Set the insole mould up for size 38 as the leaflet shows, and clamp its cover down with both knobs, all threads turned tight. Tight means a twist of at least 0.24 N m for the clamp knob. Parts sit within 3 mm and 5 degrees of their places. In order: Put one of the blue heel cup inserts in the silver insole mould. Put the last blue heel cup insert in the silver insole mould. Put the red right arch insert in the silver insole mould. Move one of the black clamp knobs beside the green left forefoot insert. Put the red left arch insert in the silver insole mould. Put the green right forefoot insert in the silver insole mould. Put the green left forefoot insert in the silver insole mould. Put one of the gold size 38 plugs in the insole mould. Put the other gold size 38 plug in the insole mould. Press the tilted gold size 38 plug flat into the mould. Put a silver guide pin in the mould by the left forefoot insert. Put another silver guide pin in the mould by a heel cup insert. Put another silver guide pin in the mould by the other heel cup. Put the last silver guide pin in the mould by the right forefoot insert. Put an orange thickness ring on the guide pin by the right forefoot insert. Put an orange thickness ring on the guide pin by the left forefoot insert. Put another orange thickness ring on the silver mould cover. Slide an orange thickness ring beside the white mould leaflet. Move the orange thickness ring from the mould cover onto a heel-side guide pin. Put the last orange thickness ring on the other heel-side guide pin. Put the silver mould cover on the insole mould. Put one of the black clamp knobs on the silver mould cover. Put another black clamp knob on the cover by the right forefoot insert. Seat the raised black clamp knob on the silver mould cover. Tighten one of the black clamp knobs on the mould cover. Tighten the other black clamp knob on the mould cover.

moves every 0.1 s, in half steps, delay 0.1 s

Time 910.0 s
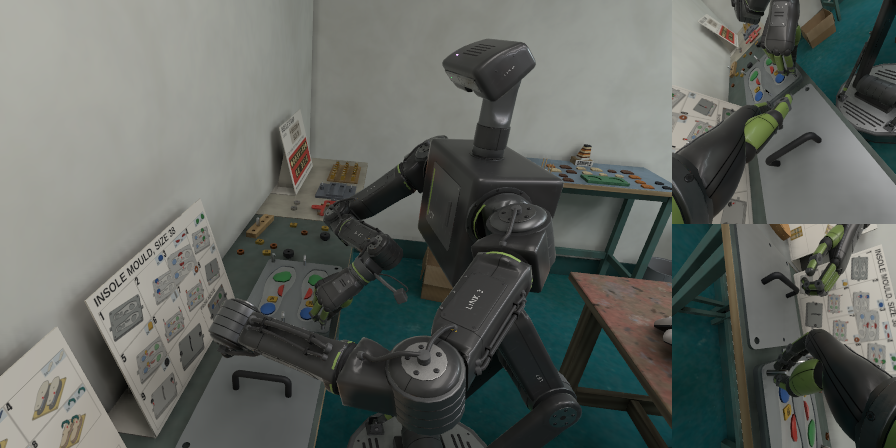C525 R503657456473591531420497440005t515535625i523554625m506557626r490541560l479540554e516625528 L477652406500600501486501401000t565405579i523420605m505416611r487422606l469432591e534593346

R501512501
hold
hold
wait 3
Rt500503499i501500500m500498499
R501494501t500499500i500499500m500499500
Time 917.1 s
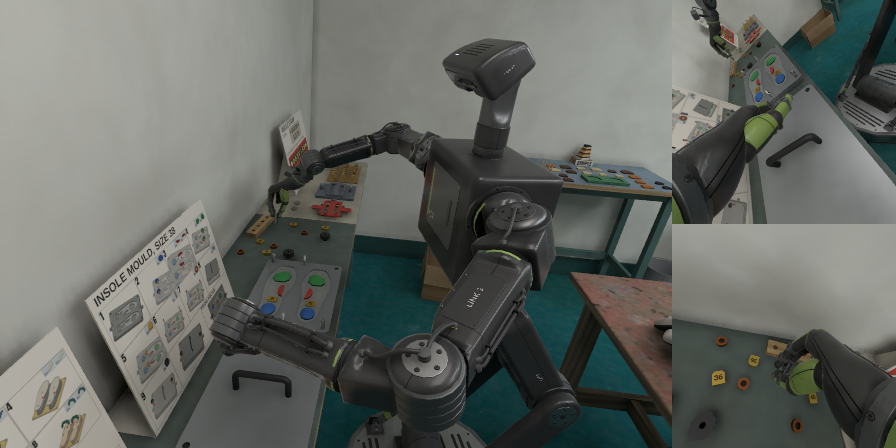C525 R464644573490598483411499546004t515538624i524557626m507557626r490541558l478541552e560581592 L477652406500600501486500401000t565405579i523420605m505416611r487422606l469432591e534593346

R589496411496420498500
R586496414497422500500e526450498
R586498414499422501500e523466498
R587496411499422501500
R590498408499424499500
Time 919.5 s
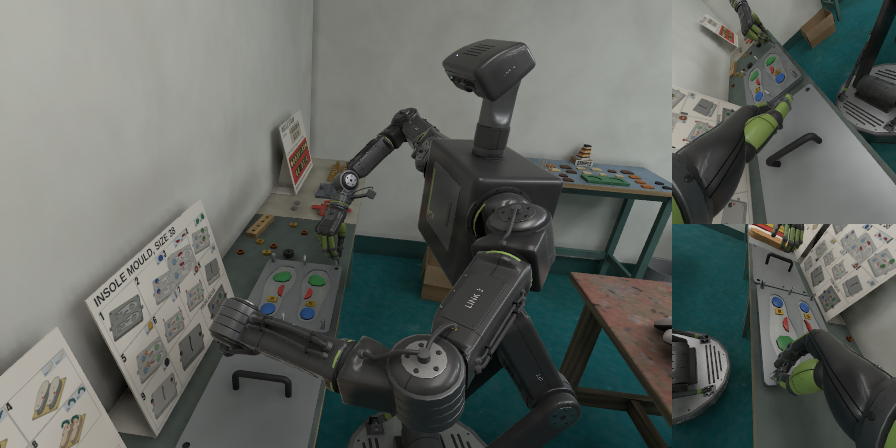C525 R512653526517598487438500421004t515538624i524557626m506557625r490541558l478541552e568569593 L476652406500600501486500401000t565405579i523420605m505416611r487422606l469432591e533593346

R503506497493500525500t500506498m499496497r500501499
R504502499496500520500
R503500497
R501498499499500501500
hold
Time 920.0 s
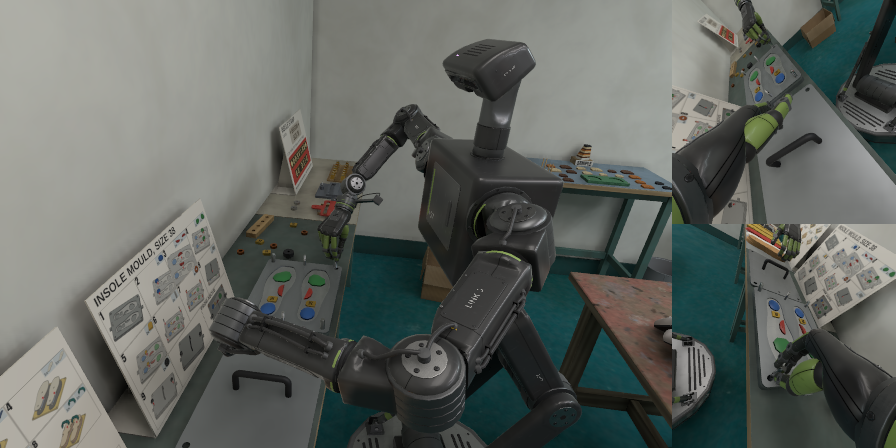C525 R511654525503599484439490422004t515538624i524557626m506556624r490542557l478541552e569567593 L477652406500600501486500401000t565405579i523420605m505416611r487422606l469432591e533593346

Rm501497499
hold
hold
R504496499504500496500
R506496497507500493500
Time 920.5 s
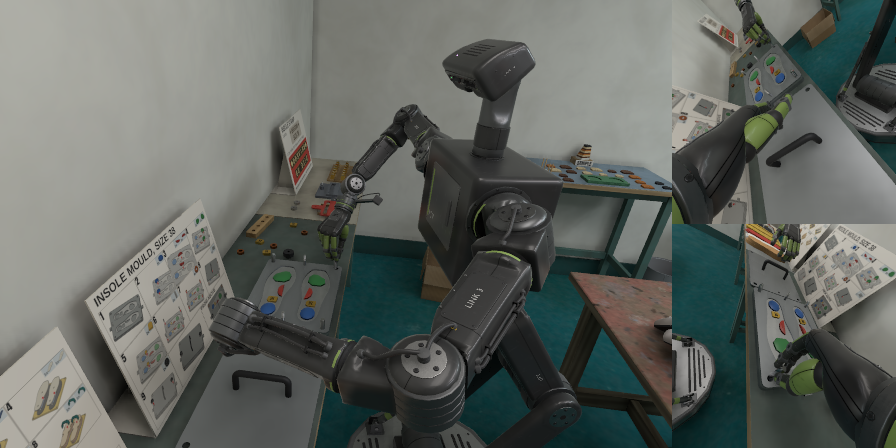C525 R511654525504599484439489422004t515538624i524557626m507556625r490542557l478541552e569567593 L476652406500600501486500401000t565405579i523420605m505416611r487422606l469432591e533593346

R504500499506500495500
R503504500
R501508499
R503510497
R503512500
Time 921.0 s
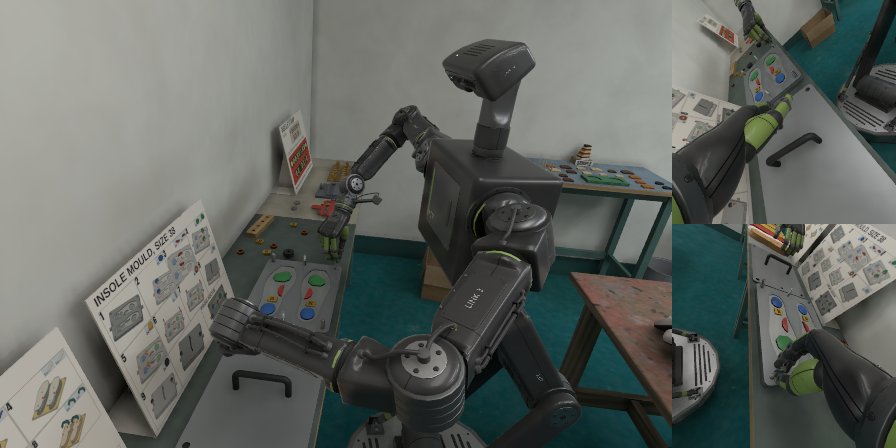C525 R512655525507599487439494421004t515538624i524557626m507556625r490542557l478541552e568568593 L476652406500600501486500401000t565405579i523420605m505416611r487422606l469432591e533593346

R503516500
R503514497
R503510497
R503506500
hold
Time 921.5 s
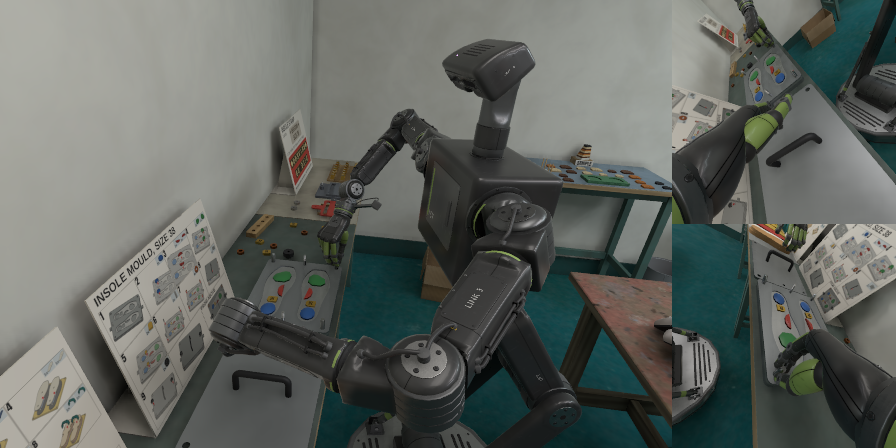C525 R512659525507599487438494421004t515538624i524557626m507557625r490542557l478541552e567571593 L476652406500600501486500401000t565405579i523420605m505416611r487422606l469432591e533593346

hold
hold
R501498499
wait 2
R501496499t500503499i500498499m500498499
R501492499t500499500i500499500m500499500
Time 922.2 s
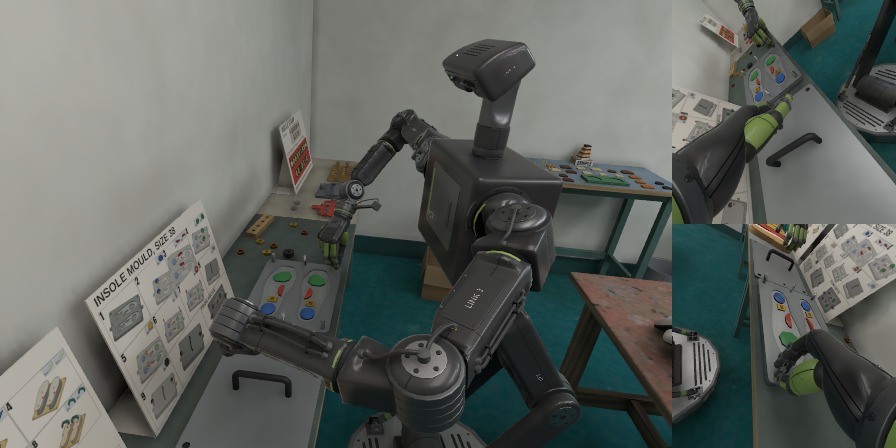C525 R512659525507599487439494421004t515538624i524557626m507557625r490542557l478541552e567571593 L476652406500600501486500401000t565405579i523420605m505416611r487422606l469432591e533593346

R501478499t500498500i500502500m500502500
R500464503t500496500i500505500m500505500
R493458522503498500500t500490500i501511500m500512500r500500502l500500502
R482462546504494502500t500487500i500513500m500513501l500500503
R468474578504488502500r500498506l500500503
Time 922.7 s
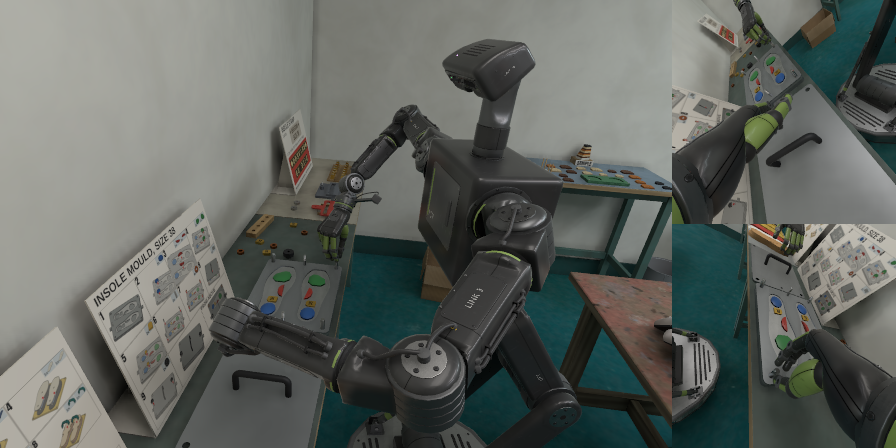C525 R512653527507599488439495421016t515532625i524562626m507562625r490542558l478541553e569566593 L477652406500600501486500401000t565405579i523420605m505416611r487422606l469432591e533593346

R458486603504484502500t500495500i499504500r500499504l501497504
R453494615506482503500r500501503l501498503
R453498618507480505500r500500502l501499503
R454500619507480505500r500500502
R453500618507478505500
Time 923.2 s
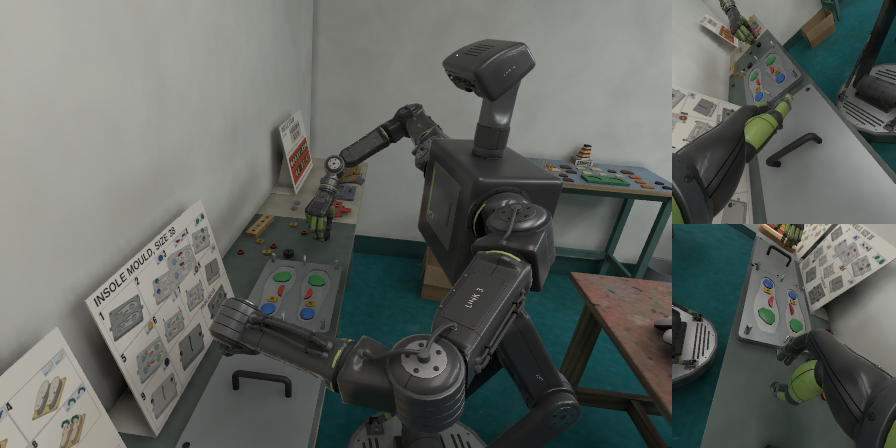C525 R500649554505600493451497413035t515522625i524571626m507571626r490541563l479539558e570567593 L476652406500600501486500401000t565405579i523420605m505416611r487422606l469432591e533593346

R453504618507480505500r500500501l500500501
R455512614507482505500r500499501
R464536594507484505500
R475558571506486503500
R487560539504490502500
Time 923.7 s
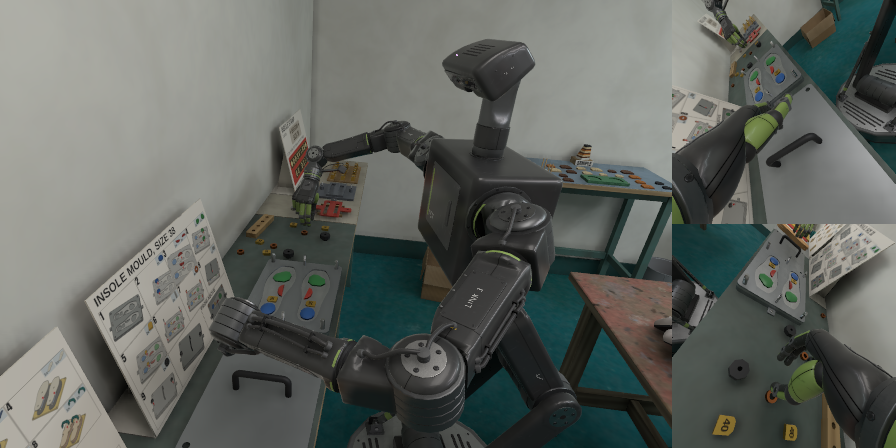C525 R488653584501600498467498406035t515522625i524571626m507572626r490540566l478539560e559581592 L476652406500600500486500401000t565405579i523420605m505416611r487422606l469432591e533593346

R496548514
R503526500
R503508497
hold
hold
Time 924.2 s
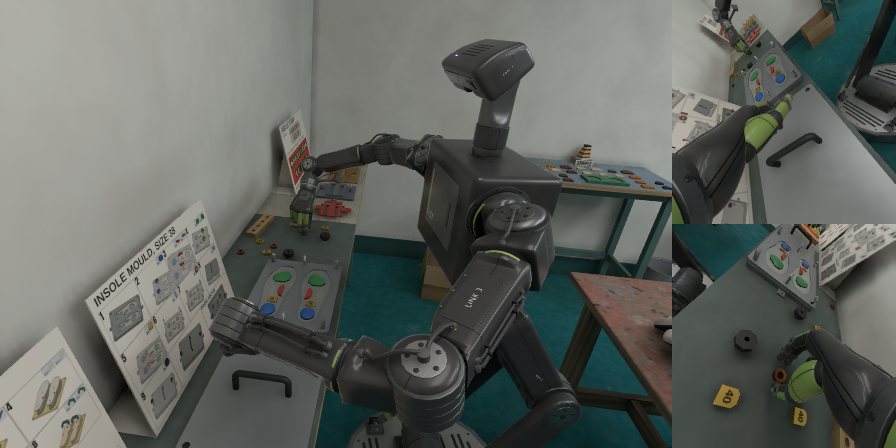C525 R486663590500600499471499404035t515522625i524571626m507572626r490540566l479539560e554589589 L477652406500600501486500401000t565405579i523420605m505416611r487422606l469432591e534593346

hold
R494502500t500506500i500494500m500494500
R490506501
R493510501t500506500i500494500m500494500
R499512499t500505500i500494500m500494500
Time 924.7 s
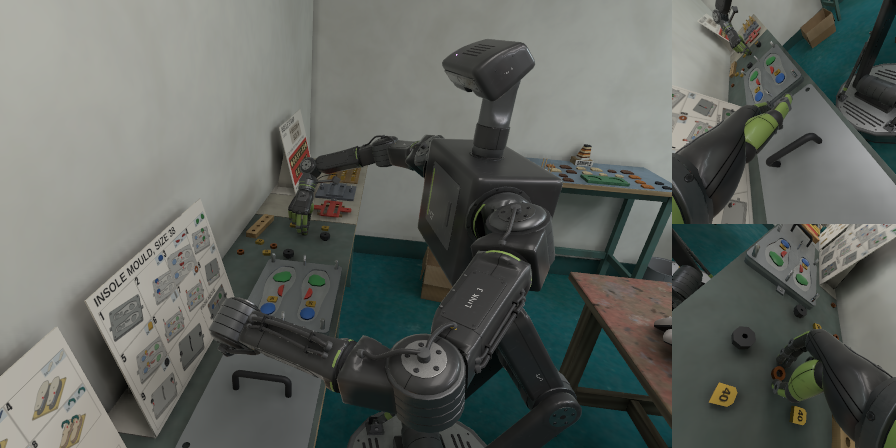C525 R484665590500600500471500404024t515527625i524566626m507566626r490540566l479539560e552591588 L476652406500600500486500401000t565405579i523420605m505416611r487422606l469432591e534593346

Rt500505500i500494500m500494500
Rt500505500i500494500m500494500
Rt501503499i500497499m500498499
Rt501504499r500500499l500500499
Rr500500498l500500498
hold
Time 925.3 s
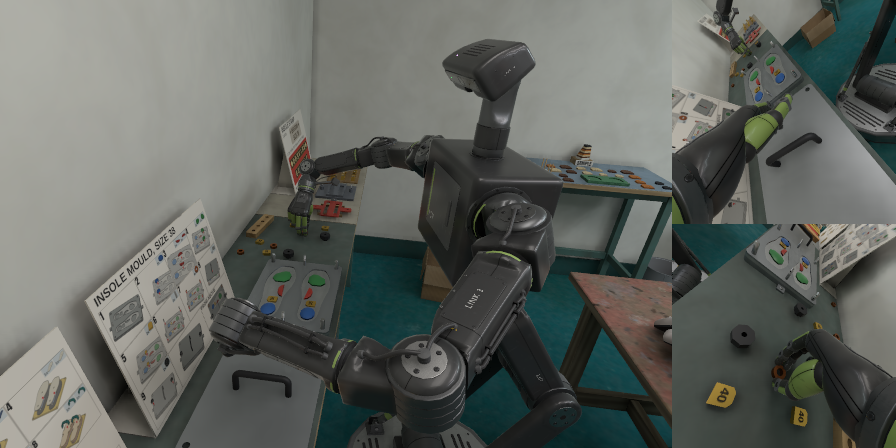C525 R484666590500600500471500404018t515529625i524562626m507562626r490540565l478539559e551592588 L476652406500600501486500401000t565405579i523420605m505416611r487422606l469432591e534593346

Rr500501498l501501498
R504498499
R504482499
R504460496500498500500
R508432482501498501500
R516416458501496501500
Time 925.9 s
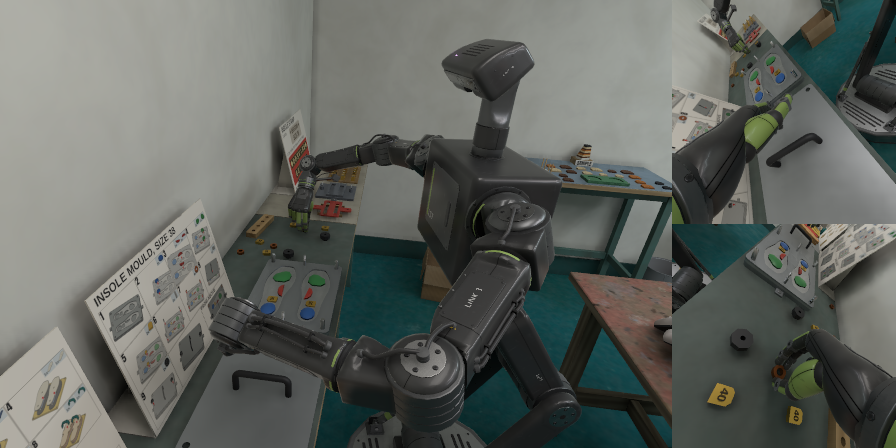C525 R484661590500600500472500404018t515529625i524562626m507562625r490541563l479540557e552590589 L476652406500600500486500401000t565405579i523420605m505416611r487422606l469432591e533593346

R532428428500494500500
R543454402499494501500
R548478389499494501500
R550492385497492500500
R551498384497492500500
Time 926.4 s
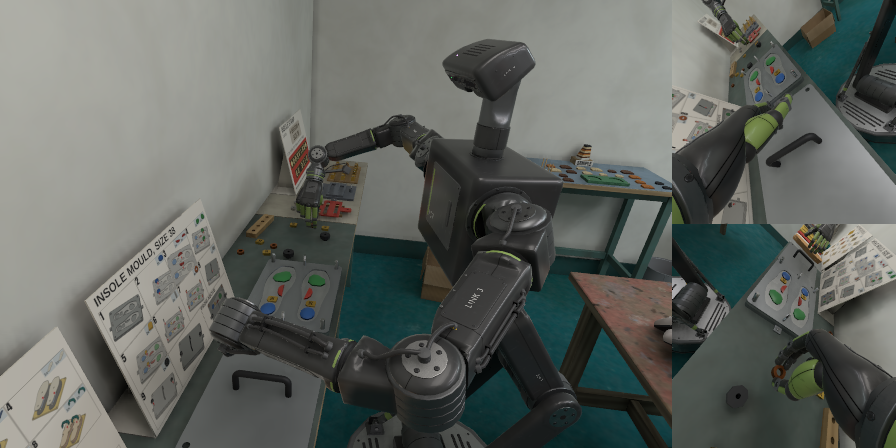C525 R494648567500600501477501403018t515529625i524562626m507562625r490541563l479540557e564574593 L477652406500600501486501401000t565405579i523420605m505416611r487422606l469432591e534593346

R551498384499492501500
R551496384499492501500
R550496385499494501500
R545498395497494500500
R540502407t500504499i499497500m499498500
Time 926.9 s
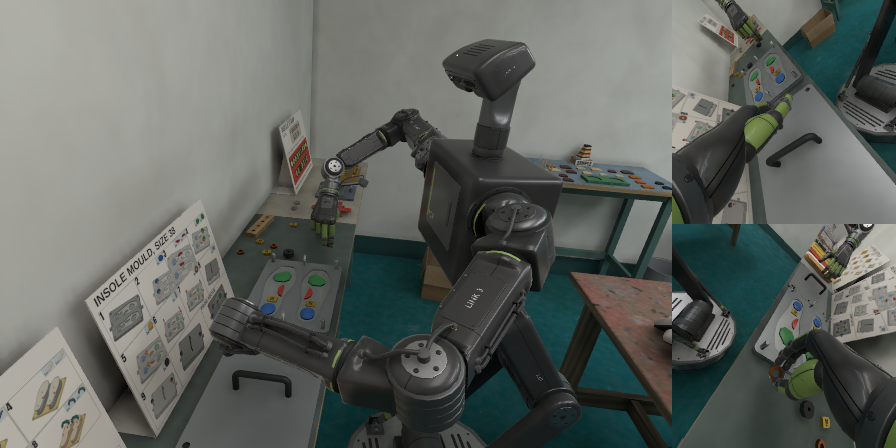C525 R507648537500600501484501401015t515531625i524561625m507561625r490541563l479540557e567570593 L477652406500600501486500401000t565405579i523420605m505416611r487422606l469432591e533593346

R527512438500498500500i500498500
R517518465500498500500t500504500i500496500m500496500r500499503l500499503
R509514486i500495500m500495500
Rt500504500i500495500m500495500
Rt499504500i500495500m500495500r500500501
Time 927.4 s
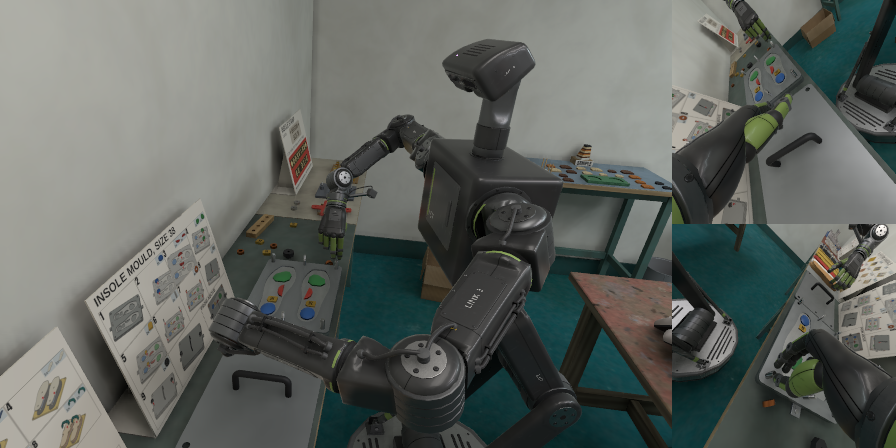C525 R512652525500600500486500401004t516536624i524555626m506556625r490540565l479539559e565575593 L476652406500600501486500401000t565405579i523420605m505416611r487422606l469432591e533593346

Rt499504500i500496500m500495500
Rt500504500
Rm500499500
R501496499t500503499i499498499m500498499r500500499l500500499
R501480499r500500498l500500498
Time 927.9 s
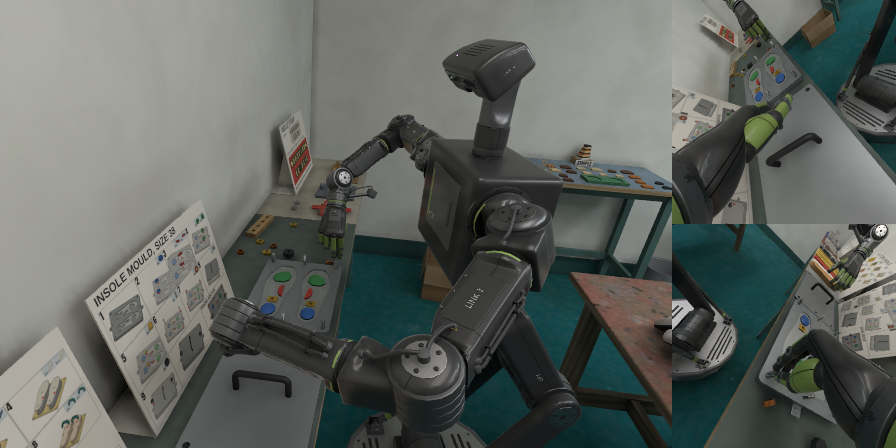C525 R512652525500600500486500401000t515541624i524551626m506551626r490540566l479539560e565575593 L476652406500600501486500401000t565405579i523420605m505416611r487422606l469432591e533593346

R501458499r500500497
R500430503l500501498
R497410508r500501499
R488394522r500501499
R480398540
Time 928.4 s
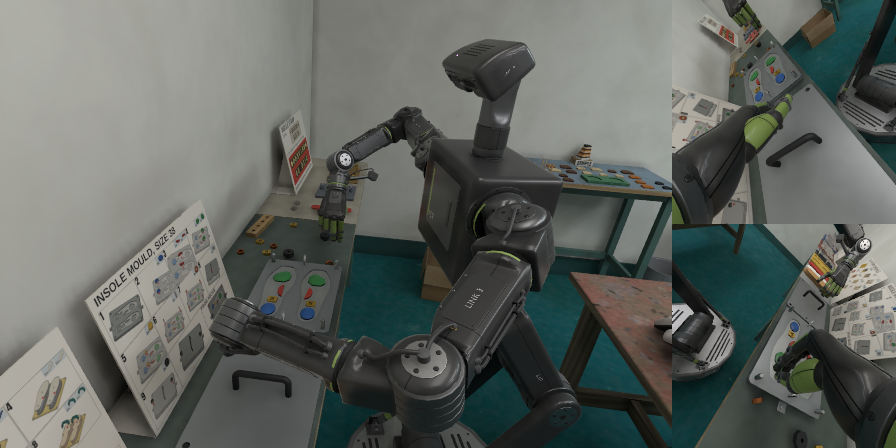C525 R511636526500600500486500401000t515541624i523551625m506551625r490541563l478540557e568568593 L477652406500600501486500401000t565405579i523420605m505416611r487422606l469432591e533593346

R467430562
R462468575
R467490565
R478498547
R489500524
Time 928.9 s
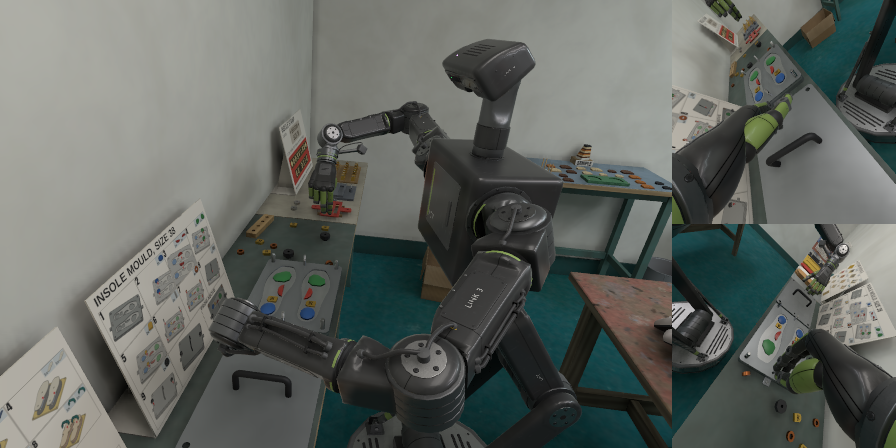C525 R503623543500600499486499401000t515541624i523551625m506551625r490541562l478540557e571564593 L476652406500600501486500401000t565405579i523420605m505416611r487422606l469432591e533593346

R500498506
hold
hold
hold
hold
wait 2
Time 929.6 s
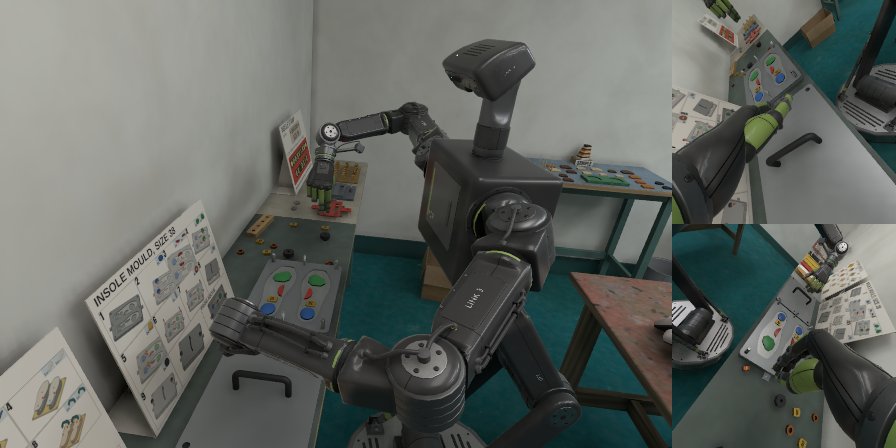C525 R502623544500600500486500401000t515541624i523551625m506551625r490541562l478540557e571565593 L476652406500600501486500401000t565405579i523420605m505416611r487422606l469432591e533593346

hold
R506524495500490500500t500501500i501500500m500501500
R512552489500474500500t500493500i501509501m500509500r500499502l501499501
R518582484500454500500t500484501i502519502m500513500r500499503l501499502
R521598478500440500500t500482500i500517500m500518500r500500502l500499502
R522602477500440500500i499513499m500514500r500500502l500500502
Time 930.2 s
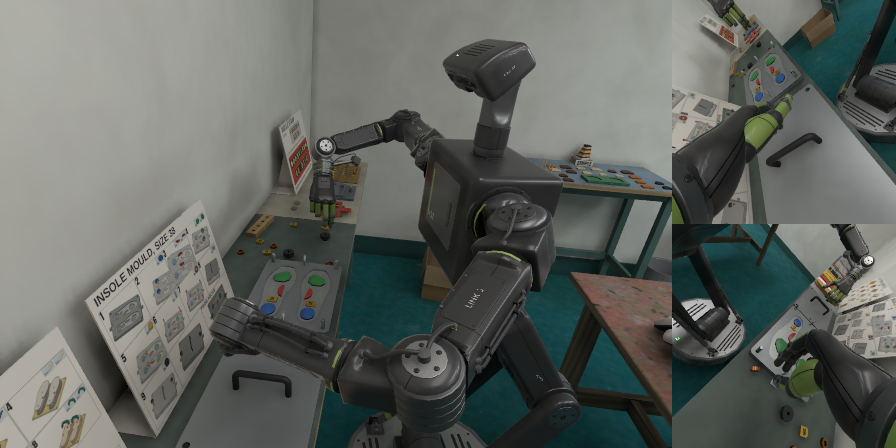C525 R505636542500600500510500401017t515530625i525564627m506561625r490540565l479539558e566571593 L477652406500600501486500401000t565405579i523420605m505416611r487422606l469432591e533593346

R521590481500448500500i499506499
R516568488500466500500
R510546491501482501500
R506522495
hold
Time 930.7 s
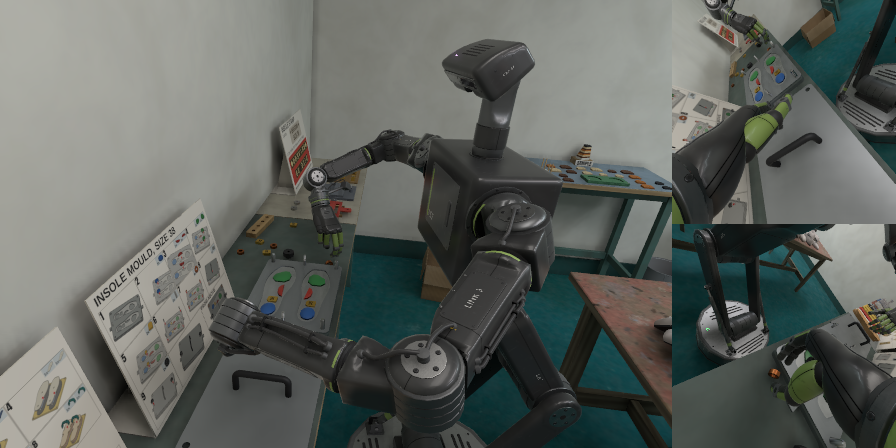C525 R508656538500600500543500410036t515522624i524572626m506572625r490540566l479539560e557587591 L476652406500600501486500401000t565405579i523420605m505416611r487422606l469432591e534593346

R501498501500500500500
hold
hold
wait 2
R500504500500502500500
R499514501500504500500
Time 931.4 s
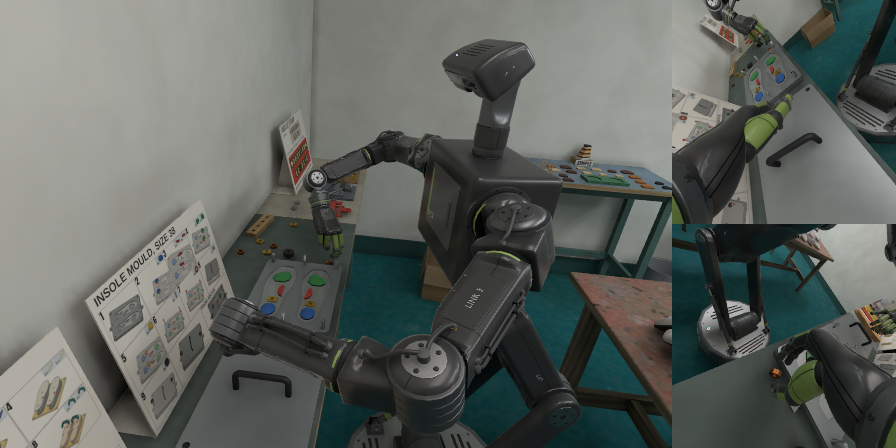C525 R508656538500600500543500410036t515522624i524572626m506572625r490540566l479539560e557587591 L476652406500600501486500401000t565405579i523420605m504416611r487422606l469432591e534593346

R500522500
R501524499
R501520499
R503514500
R501506504
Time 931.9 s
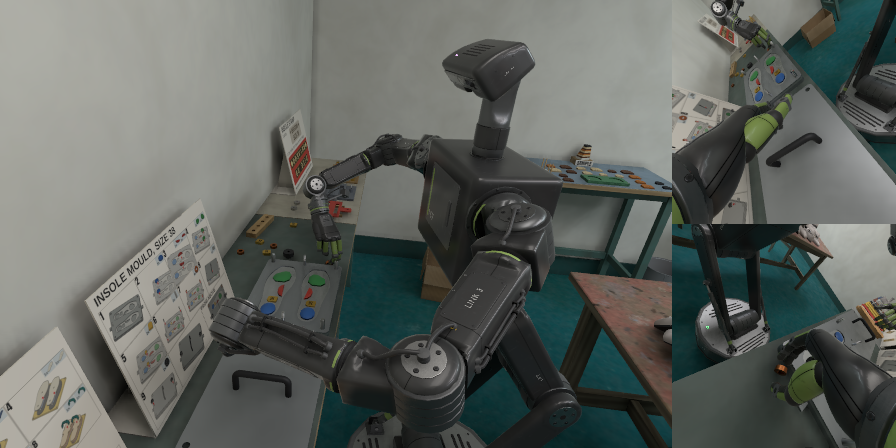C525 R507662539500600500542500409036t515522624i524572626m506572625r490540566l479539560e556590590 L476652406500600501486500401000t565405579i523420605m505416611r487422606l469432591e534593346

R498500507
R495498510
R497498511
R497498511
R497498511
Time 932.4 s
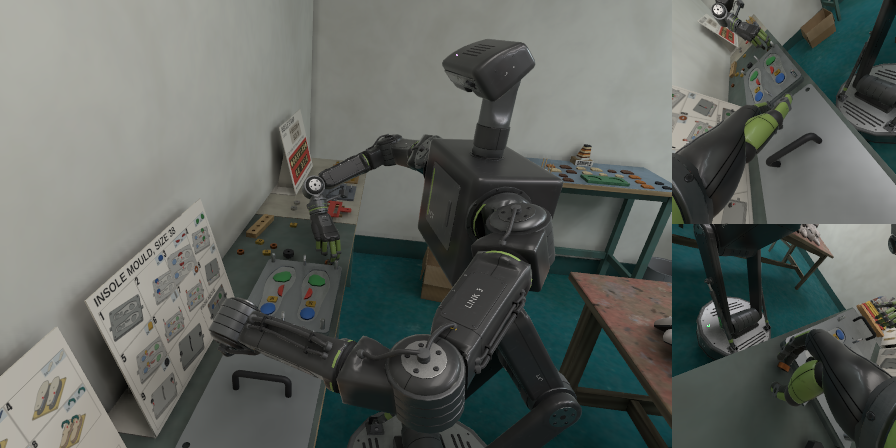C525 R506663541500600500542500409036t515522624i524572626m506572625r490540566l479539560e556590590 L476652406500600501486500401000t565405579i523420605m505416611r487422606l469432591e534593346

R498496507
hold
R501490499
R500484497
R499482493
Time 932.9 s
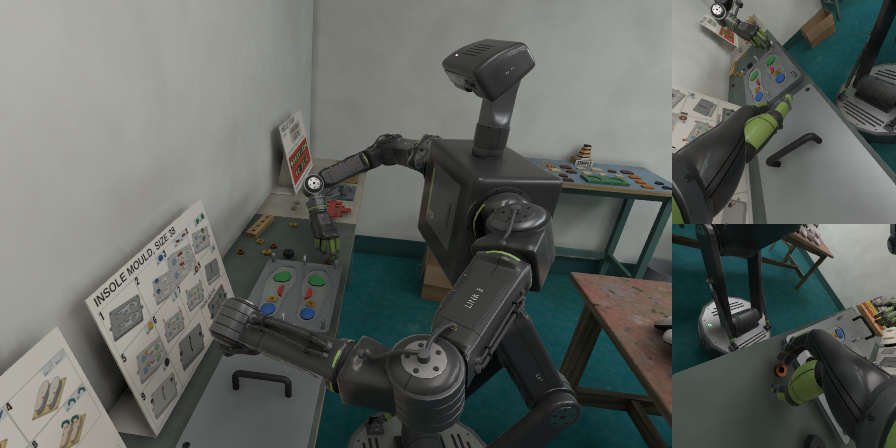C525 R506662542500600500542500409036t515522624i524572626m506572625r490540566l479539560e556590590 L476652406500600501486500401000t565405579i523420605m505416611r487422606l469432591e534593346

R499488487
R498496483
R498504483
R501504489
hold
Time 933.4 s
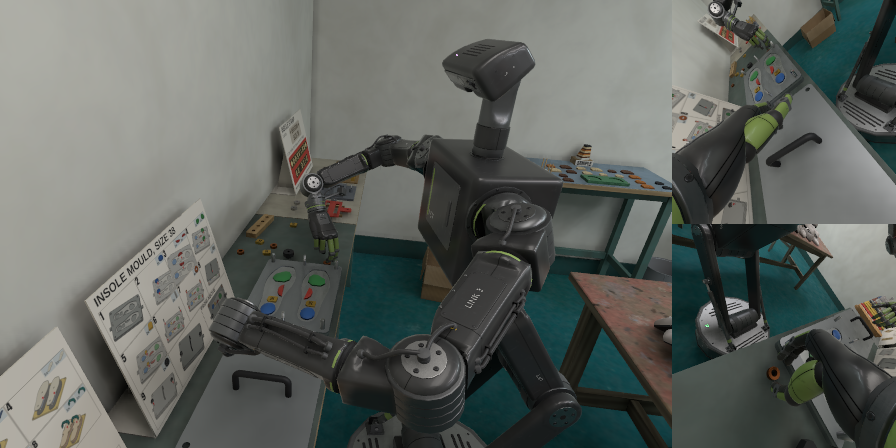C525 R505661539500600500542500409036t515522624i524572626m506572625r490540566l479539560e555591589 L476652406500600501486500401000t565405579i523420605m505416611r487422606l469432591e534593346

hold
hold
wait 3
R501498499500478500500t500501500i500499500m500499500
R501498499500454500500
R500498497500446500500
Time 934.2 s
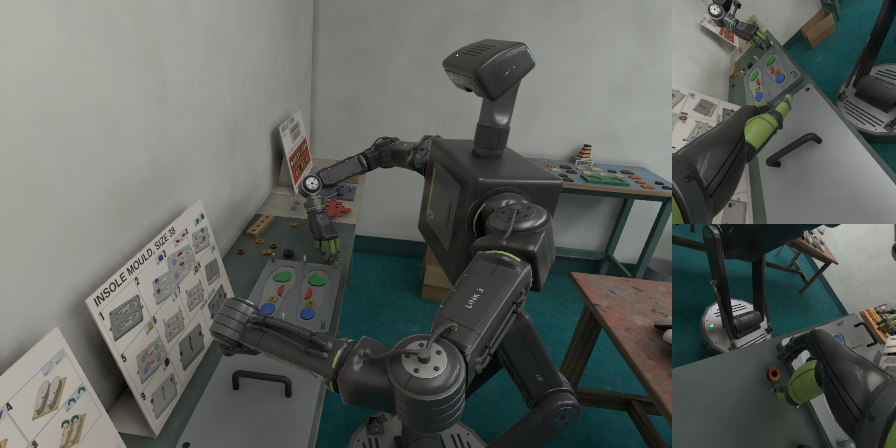C525 R505661539500600500551500414035t515522624i524572626m506572625r490540566l479539560e554592589 L477652406500600501486500401000t565405579i523420605m505416611r487422606l469432591e534593346

R502498496500448500500
R503498497500448500500e464518481
R503498497501452499500
R501498499501472499500
R501498499500490500500
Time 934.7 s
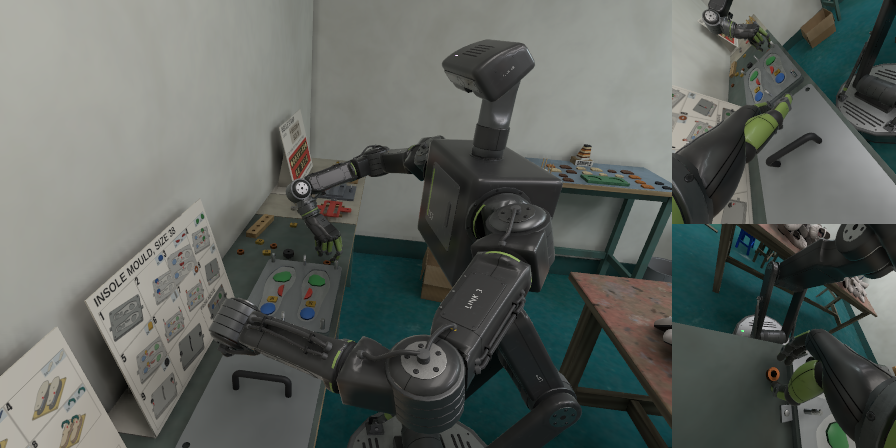C525 R505661538500600500584500446034t515522624i524571626m506572625r490540566l479539560e545598584 L476652406500600501486500401000t565405579i523420605m505416611r487422606l469432591e534593346

R503498500
hold
hold
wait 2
R503510500t500504500i500494500m500495500
R503522500
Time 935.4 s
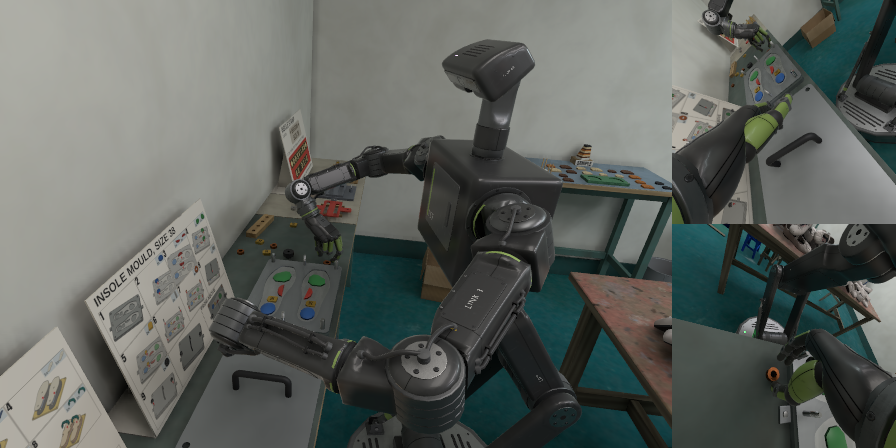C525 R505661539500600500585500447034t515522624i524571626m506572625r490540566l479539560e544599583 L476652406500600501486500401000t565405579i523420605m505416611r487422606l469432591e534593346

R504526499t500504500i500494500m500495500
R503520500t500504500i500494500m500495500
R503512500t500504500i500494500m500495500
Rt500504500i500494500m500495500
Rt500499500i500498499m500495500
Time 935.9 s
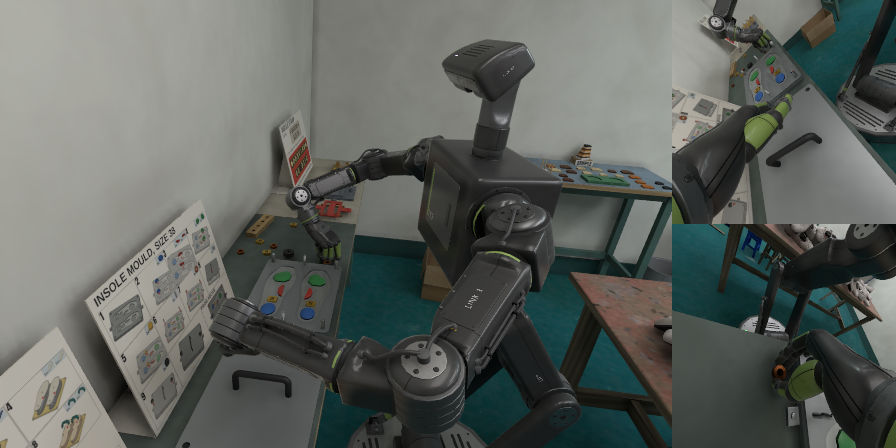C525 R505666539500600500585500447020t515528624i524562626m506563625r490540566l479539560e544601583 L476652406500600501486501401000t565405579i523420605m505416611r487422606l469432591e534593346

Rt500499500m500495500
Rt500502499i499497499m500500499
Rt500504499i499496499m500500499r500500499l500500499
Ri499496500r500500498l500500498
R500498500r500500497
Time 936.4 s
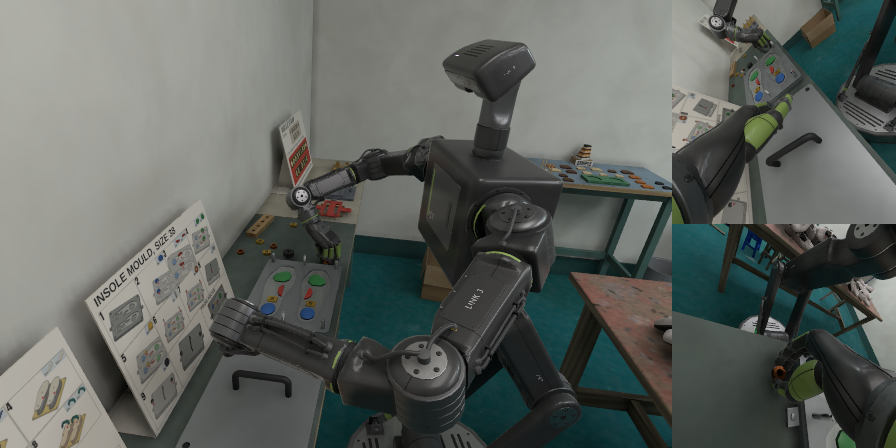C525 R505666539500600500585500447018t515528624i524561626m506561625r490540566l479539560e544601583 L477652406500600501486501401000t565405579i523420605m505416611r487422606l469432591e533593346

R500482500l500501498
R501458499500502500500
R505426490500508500500
R513410475500512500500
R525430450500512500500
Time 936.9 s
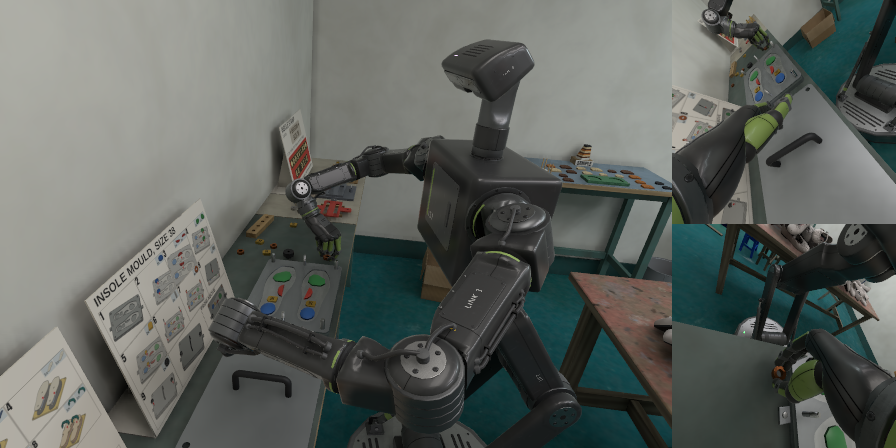C525 R505658538500600500584500445018t514528624i524560626m506561625r490540563l478540557e545598584 L476652406500600501486500401000t565405579i523420605m505416611r487422606l469432591e534593346

R535464431500512500500
R530498443500508500500
R519516467500504500500
R509516486
R504506496
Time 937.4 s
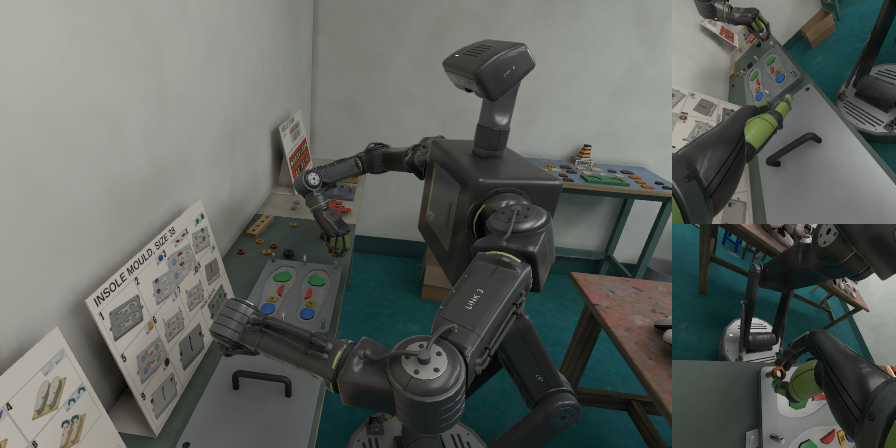C525 R512651525500600501579500439018t514528624i524560626m506561625r490540563l478540557e546597585 L476652406500600501486501401000t565405579i523420605m505416611r487422606l469432591e534593346

hold
hold
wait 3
R504500499
R506504497
R504506499
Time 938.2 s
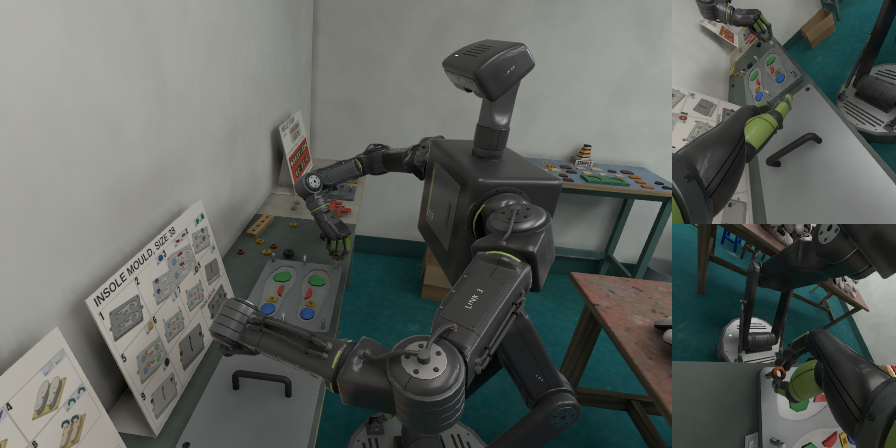C525 R512652525500600500579500438018t514528624i524560626m506561625r490540563l478540557e546597584 L476652406500600501486501401000t565405579i523420605m505416611r487422606l469432591e534593346

R503506500t502504500r500501499
R503510500
R503516500
R503522500
R501526499
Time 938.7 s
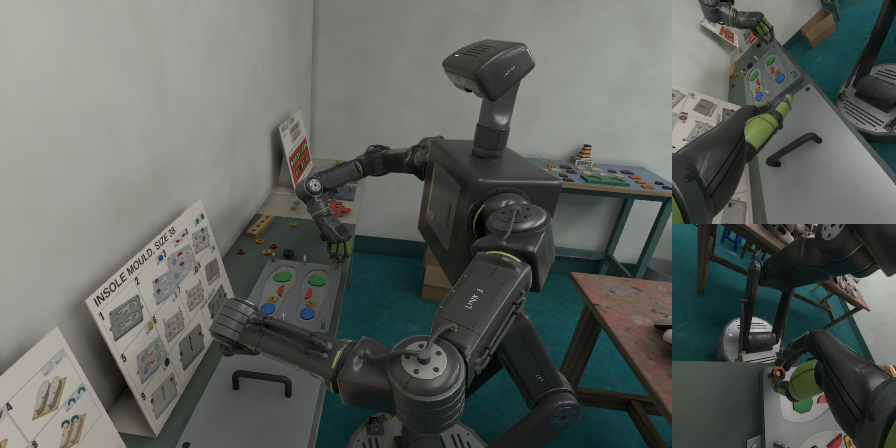C525 R513655525500600500579500438018t515528625i524560626m506561625r490541562l478540557e546598584 L476652406500600501486501401000t565405579i523420605m505416611r487422606l469432591e534593346

R503522497
R503516500
R503508500
hold
R501498499
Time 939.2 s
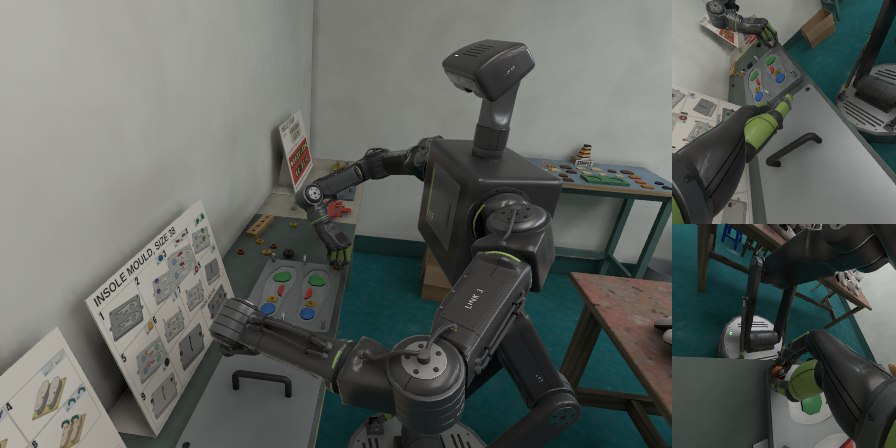C525 R513661525500600500579500438018t515528625i524560626m506561625r490541562l478540557e546600584 L476652406500600501486501401000t565405579i523420605m505416611r487422606l469432591e534593346

hold
hold
Rt500504499
hold
hold
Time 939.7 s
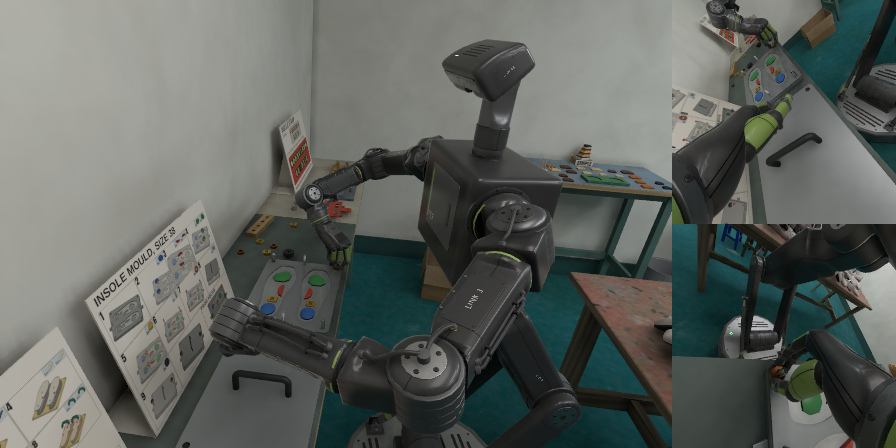C525 R513661525500600500579500438018t515528625i524560626m506561625r490541562l478540557e546601583 L476652406500600501486501401000t565405579i523420605m504416611r487422606l469432591e534593346

Rt500502499i500498499
R503494500t501500500i500501500
R503480500t500498500i500502500m500502500
R499466501500502500500t500496500i500504500m500505500
R490456507500512500500t500491500i499512499m500510500r500500501l500500501
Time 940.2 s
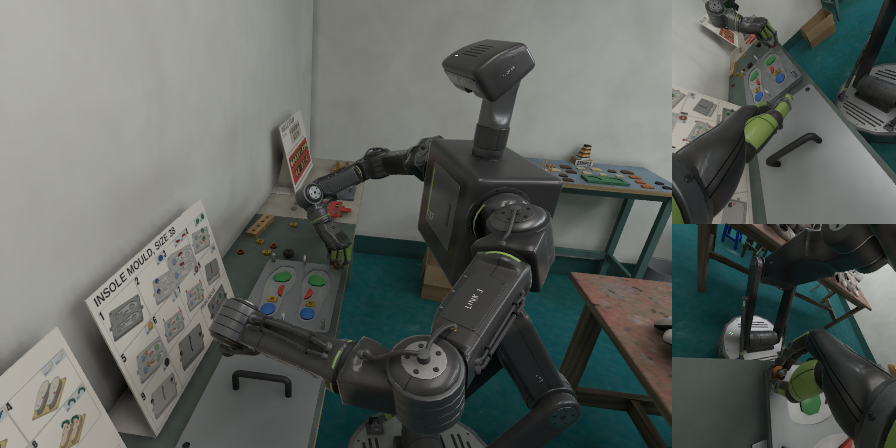C525 R513659525500600500579500438020t515527625i524562626m506561625r490541562l478540557e546600584 L476652406500600501486501401000t565405579i523420605m505416611r487422606l469432591e534593346

R479456516500524500500t500496500i500510499r500500502
R453466537500546500500i500506500l500500501
R426478556500568500500t500502500i500501500r500500502l500500501
R416490562500582500500i500499500e519468515
R420498561501588501500
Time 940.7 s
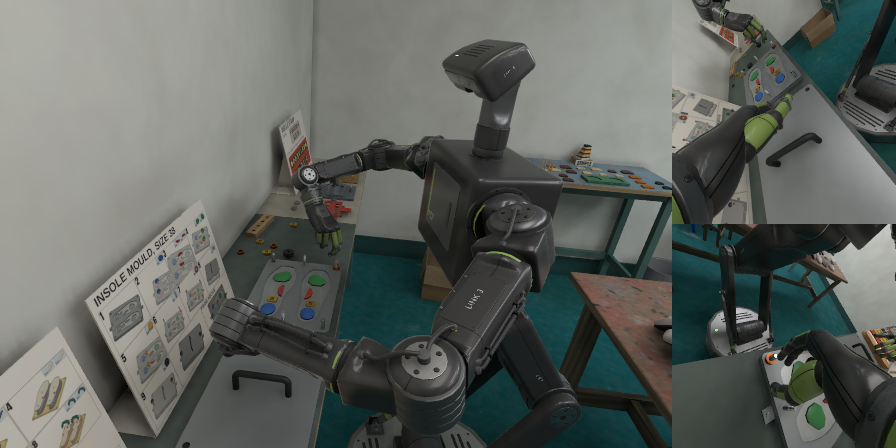C525 R503650532500600500554500416035t515522625i524572626m506571625r490541564l478540558e549594587 L477652406500600501486501401000t565405579i523420605m505416611r487422606l469432591e534593346

R422500560501588501500r500499501l501499501
R425500557501588501500
R426498556501590501500
R425500557501590501500
R422506557501590501500
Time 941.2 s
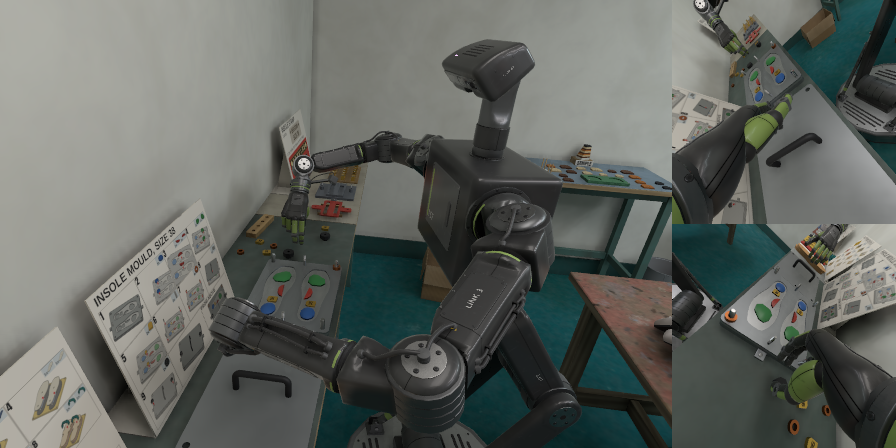C525 R481649548501600500476500403034t515522625i524571625m506571625r490540566l479539559e554588590 L476652406500600501486500401000t565405579i523420605m505416611r487422606l469432591e534593346

R421516558504588502500
R432536548503576503500
R450554534501564501500
R475556517501542501500
R494546505503522503500
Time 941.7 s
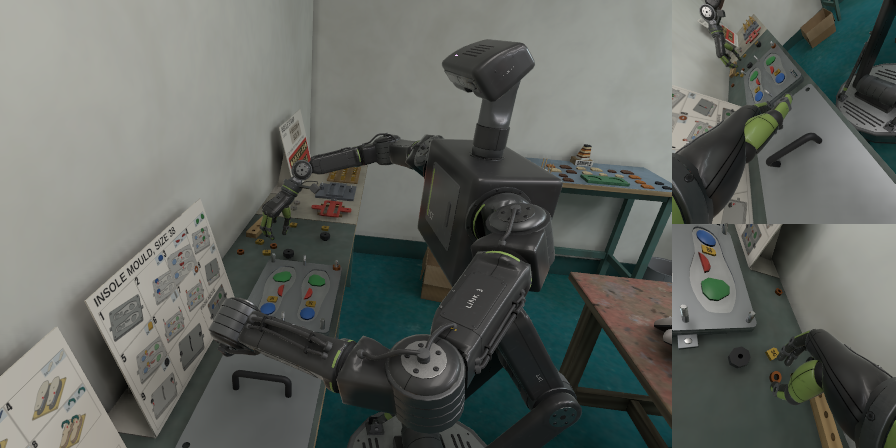C525 R463657562501600499417500444034t515522625i524571625m506571625r490540566l479539559e553590589 L476652406500600501486500401000t565405579i523420605m505416611r487422606l469432591e534593346

R503526497
R504508496501502501500
hold
R501498499
hold
